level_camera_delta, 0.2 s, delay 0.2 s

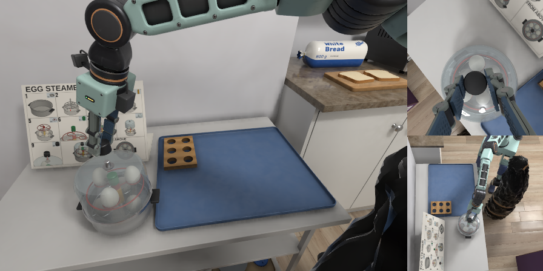R -242 298 403, -38 92 12, 29 0 96, 34. Base. Camera 544, 0 57 82, 100 0 0

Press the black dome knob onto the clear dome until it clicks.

R491501497500499502490 B500500500
